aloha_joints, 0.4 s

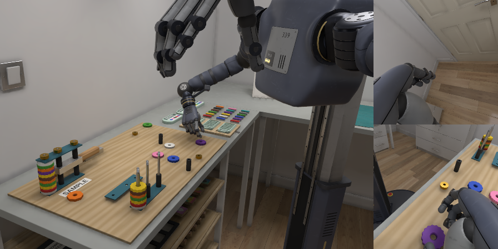R joints -46 54 20 90 106 -81 -81, 161 -433 903, -41 23 -89, 47 88 1, 36, tips 15 12 112, 15 82 113, 6 44 74, -10 41 66, -21 39 59. L joints 70 74 -30 107 79 -98 25, 479 414 1362, 0 0 -100, -100 0 0, 96, tips 15 12 123, 21 -106 124, 4 -106 125, -13 -107 122, -28 -104 102. Torso joints 871. Camera 623 767 1423, -29 -89 -35, -96 29 4
[1.225, 1.299, -0.525, 1.873, 1.375, -1.705, 0.433, 1.00, 0.015, 0.012, 0.123, 0.021, -0.106, 0.124, 0.004, -0.106, 0.125, -0.013, -0.107, 0.122, -0.028, -0.104, 0.102, -0.804, 0.942, 0.351, 1.569, 1.849, -1.408, -1.415, 0.37, 0.015, 0.012, 0.112, 0.015, 0.082, 0.113, 0.006, 0.044, 0.074, -0.010, 0.041, 0.066, -0.021, 0.039, 0.059, 0.871]

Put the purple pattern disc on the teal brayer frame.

[1.224, 1.302, -0.524, 1.875, 1.377, -1.704, 0.434, 1.00, 0.015, 0.012, 0.123, 0.021, -0.106, 0.124, 0.004, -0.106, 0.125, -0.013, -0.107, 0.122, -0.028, -0.104, 0.102, -0.740, 0.926, 0.281, 1.496, 1.825, -1.403, -1.462, 0.37, 0.016, 0.012, 0.112, 0.015, 0.081, 0.112, 0.006, 0.044, 0.074, -0.010, 0.041, 0.065, -0.021, 0.039, 0.060, 0.871]
